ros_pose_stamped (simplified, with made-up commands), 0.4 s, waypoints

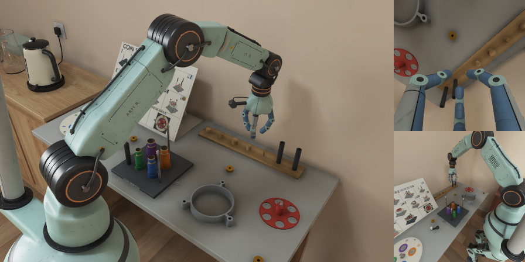R 565 -148 155, 0 1 -100, 95 30 0, 34, tips 0 -25 146, 21 12 147, -21 13 146. Base. Camera -310 -558 847, 64 48 -59, 61 -79 1
pose: {position: {x: 0.5649, y: -0.1482, z: 0.1552}, orientation: {x: -0.591, y: -0.806, z: -0.004, w: 0.003}}
gripper: {position: 0.0340}
thumb: {thumb_x: 0.0000, thumb_y: -0.0253, thumb_z: 0.1463}
index: {index_x: 0.0214, index_y: 0.0123, index_z: 0.1465}
middle: {middle_x: -0.0214, middle_y: 0.0129, middle_z: 0.1463}
base: {forward: 0.0000, left: 0.0000, turn_left: 0.000}

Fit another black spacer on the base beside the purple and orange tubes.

pose: {position: {x: 0.6244, y: -0.2197, z: 0.1406}, orientation: {x: -0.623, y: -0.782, z: -0.003, w: 0.000}}
thumb: {thumb_x: 0.0000, thumb_y: -0.0261, thumb_z: 0.1464}
index: {index_x: 0.0214, index_y: 0.0124, index_z: 0.1465}
middle: {middle_x: -0.0213, middle_y: 0.0129, middle_z: 0.1464}
